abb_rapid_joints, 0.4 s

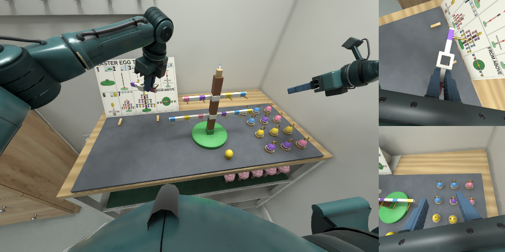R joints 102 96 -88 105 97 -55 -7, 478 -470 1113, 72 20 -67, 26 -97 0, 56. L joints 102 6 -88 62 75 -106 106, 583 80 1106, 24 34 -91, 82 -57 0, 9. Torso joints 408. Base. Camera 110 -12 1339, 71 -10 -70, -14 -99 0
T_ROB_R: MoveAbsJ [101.8,96.0,-88.2,105.3,97.5,-55.4,-6.5], vmax, fine, tool0;
T_ROB_R: g_MoveTo 56.4;
T_ROB_L: MoveAbsJ [102.1,6.5,-88.3,62.0,75.4,-106.4,106.5], vmax, fine, tool0;
T_ROB_L: g_MoveTo 9.0;
Set_torso [407.9];
Set_base [0.0,0.0,0.0];

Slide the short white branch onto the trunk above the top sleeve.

T_ROB_L: MoveAbsJ [106.3,4.0,-84.8,61.3,76.2,-104.8,90.5], vmax, fine, tool0;
T_ROB_L: g_MoveTo 0.1;
Set_base [0.0,-0.1,0.0];
